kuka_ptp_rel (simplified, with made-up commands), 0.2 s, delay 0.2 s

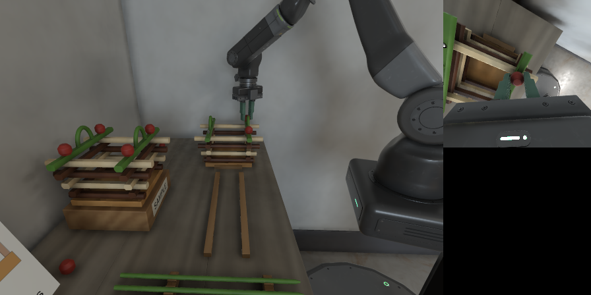R joints 22 44 80 0 56 22, 534 -259 146, 0 -1 -100, -68 -73 0, 25. Torso joints 428. Base. Camera 331 598 397, 31 -86 -40, -94 -34 -1

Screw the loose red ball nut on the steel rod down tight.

PTP_REL {A1 0.01, A2 0.11, A3 -0.17, A4 -0.03, A5 0.06, A6 24.74}
GRIP(13.4)
